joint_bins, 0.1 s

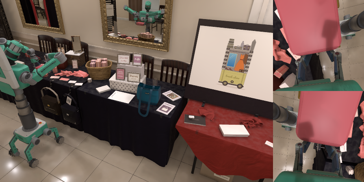R joints 125 35 66 120 -62 -59 164, 402 -105 267, 0 28 -96, 100 0 0, 45. L joints 130 32 60 119 123 55 -19, 403 101 268, 0 -27 -96, -100 0 0, 44. Torso joints 291. Base. Camera -1101 -2097 1345, 76 39 -52, 46 -89 -1

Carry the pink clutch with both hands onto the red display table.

128 128 128 128 128 128 128 97 128 128 128 128 128 128 128 96 128 128 126 128
